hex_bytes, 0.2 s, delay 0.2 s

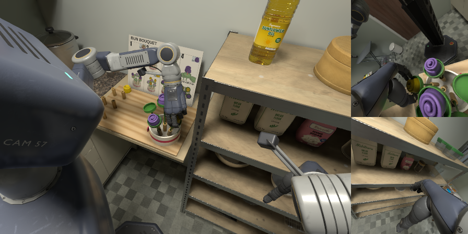R 274 414 180, -3 99 17, 86 -6 51, 96, tips 15 -12 123, 21 106 124, 4 106 125, -13 107 122, -28 104 102. L 16 507 485, 22 95 22, 3 -23 97, 46, tips 14 -17 125, 23 -78 125, 6 -77 125, -10 -42 60, -22 -39 55. Base. Camera 699, 2 72 69, 100 -3 0

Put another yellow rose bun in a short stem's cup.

8008008008008008000008008008008008008008008008008008008008008008007A281774380D7F27DE72C7FC80E8008007EB8008007F180080180080D7F97FF816800800800
